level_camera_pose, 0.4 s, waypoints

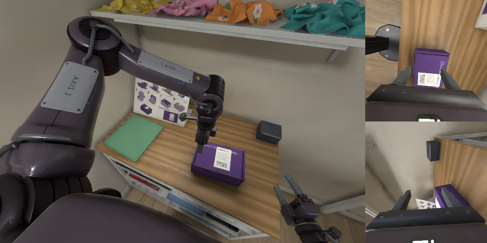R 390 557 175, 4 17 98, -6 98 -17, 80. L 85 505 335, 0 100 0, 30 0 95, 77. Base. Camera 731, 0 74 67, 100 0 0
R598639294504517598494598483080 L521626334500600500530500595077 B500500500

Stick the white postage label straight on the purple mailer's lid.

R597639294 L516623336500600500530500595080
